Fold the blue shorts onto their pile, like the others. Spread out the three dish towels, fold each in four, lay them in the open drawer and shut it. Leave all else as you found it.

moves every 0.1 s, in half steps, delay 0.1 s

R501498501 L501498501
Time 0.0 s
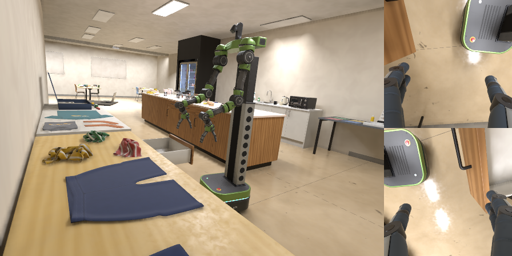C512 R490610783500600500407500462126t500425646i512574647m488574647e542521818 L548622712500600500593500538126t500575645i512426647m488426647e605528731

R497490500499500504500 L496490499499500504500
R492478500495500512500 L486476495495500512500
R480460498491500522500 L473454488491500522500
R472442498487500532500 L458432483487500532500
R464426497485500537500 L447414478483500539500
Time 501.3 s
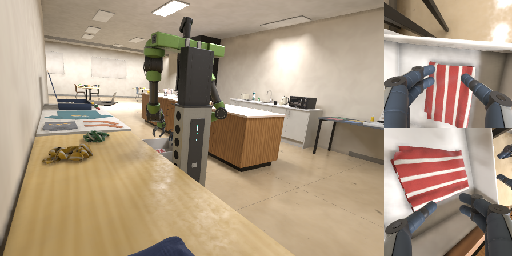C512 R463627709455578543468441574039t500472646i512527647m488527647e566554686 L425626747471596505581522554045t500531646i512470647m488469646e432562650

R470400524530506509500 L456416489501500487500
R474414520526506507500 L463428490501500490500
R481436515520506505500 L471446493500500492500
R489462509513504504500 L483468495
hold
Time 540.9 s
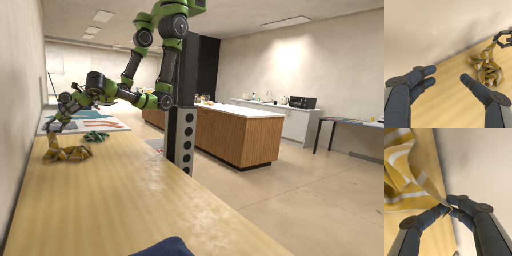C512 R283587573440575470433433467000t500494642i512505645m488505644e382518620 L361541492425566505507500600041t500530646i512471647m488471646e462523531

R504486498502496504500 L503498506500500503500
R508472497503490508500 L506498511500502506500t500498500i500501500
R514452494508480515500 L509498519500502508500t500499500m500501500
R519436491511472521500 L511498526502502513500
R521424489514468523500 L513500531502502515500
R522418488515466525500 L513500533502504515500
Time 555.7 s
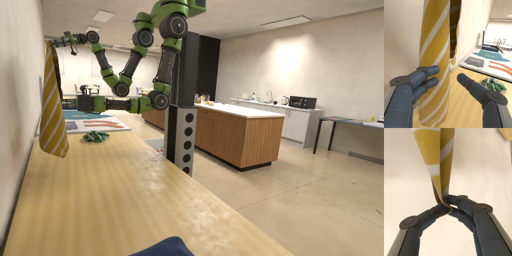C512 R312460546471534410595500469000t500494642i512505644m488504644e381516614 L342534533414510549550500587030t500524646i512477647m488476646e457523533

L485480535499486501500
L479472549500478500500t500496499i500503500m500502500
L478468553500476500500t500499500i500501500
L477466555500474500500t500496499i500503499m500503499
L477466555500476500500t500501500i500501500m500499500
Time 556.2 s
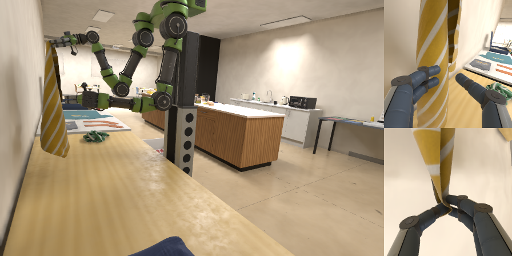C512 R312460546471533410595500469000t500494642i512505644m488504644e381516614 L338529541408511538538500592025t500521645i512479646m488478646e463524537

L475470548500478500500t500501500m500501500
L473474541501482501500i500499501
L469482531
L467488524
L464492519
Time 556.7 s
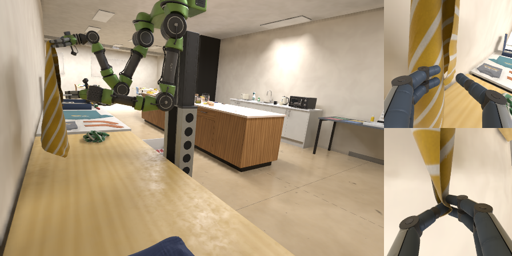C512 R312460546471533410595500469000t500494642i512505644m488504644e381516614 L333525548404510528528500596026t500522645i512479647m488479646e465524539

L464494516
L465496514
L468498514
L474500514
L477502514
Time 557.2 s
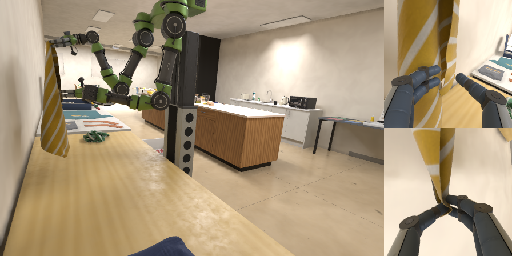C512 R312460546471533410595500469000t500494642i512505644m488504644e381516614 L326525551404510527527500596026t500522645i512479647m488479646e459523538

L479502514
L479502514
L482506514
L482508514
L486510512
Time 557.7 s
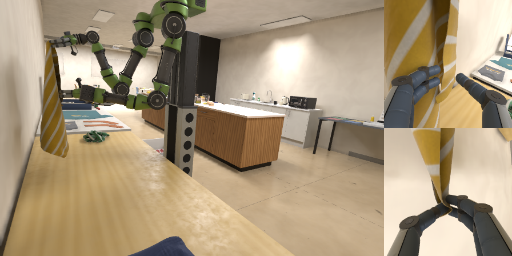C512 R312460546471533410595500469000t500494642i512505644m488504644e381516614 L321525554404510527527500596026t500522645i512479647m488479646e455523538

L488514510
L488516510
L489514509
L493510507
hold
